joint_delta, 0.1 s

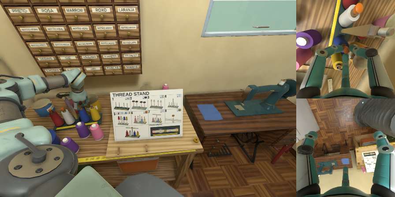R joints 154 56 -113 103 -110 149 77, 337 -336 1405, 0 0 -100, 0 100 0, 142, tips 0 -82 147, 71 41 147, -71 41 147. L joints 59 89 -77 82 -134 89 66, 315 729 998, -8 33 -94, -6 94 34, 17, tips 0 19 147, 14 -8 146, -12 -7 145. Torso joints 492. Base. Camera 94 49 1537, 63 43 -65, 57 -82 0

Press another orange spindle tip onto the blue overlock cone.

R501501500501500500500500m500500500 L517519520520495530401525t500513500i510494500m488493501
